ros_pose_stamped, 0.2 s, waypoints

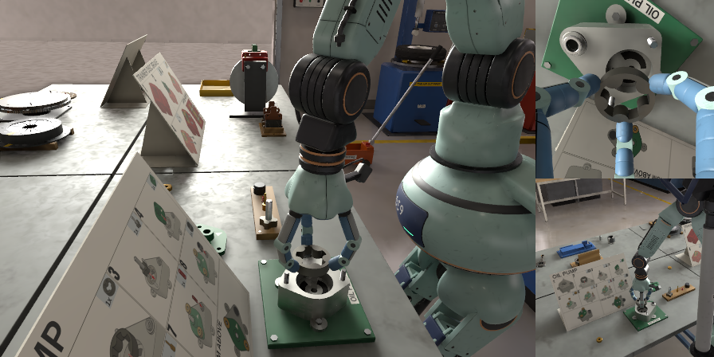R 324 236 107, 0 -1 -100, -7 100 -1, 52, tips 0 -34 146, 29 17 146, -30 17 146. Base. Camera 416 678 456, -5 -89 -45, -100 4 2
pose: {position: {x: 0.3237, y: 0.2362, z: 0.1075}, orientation: {x: -0.033, y: 0.999, z: -0.006, w: 0.002}}
gripper: {position: 0.0522}
thumb: {thumb_x: 0.0000, thumb_y: -0.0340, thumb_z: 0.1460}
index: {index_x: 0.0295, index_y: 0.0171, index_z: 0.1458}
middle: {middle_x: -0.0297, middle_y: 0.0169, middle_z: 0.1459}
base: {forward: 0.0000, left: 0.0000, turn_left: 0.000}

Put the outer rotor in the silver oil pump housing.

pose: {position: {x: 0.3183, y: 0.2422, z: 0.0985}, orientation: {x: -0.032, y: 0.999, z: -0.003, w: -0.001}}
gripper: {position: 0.0378}
thumb: {thumb_x: 0.0000, thumb_y: -0.0189, thumb_z: 0.1412}
index: {index_x: 0.0113, index_y: 0.0064, index_z: 0.1383}
middle: {middle_x: -0.0115, middle_y: 0.0053, middle_z: 0.1381}
base: {forward: 0.0000, left: 0.0001, turn_left: 0.000}
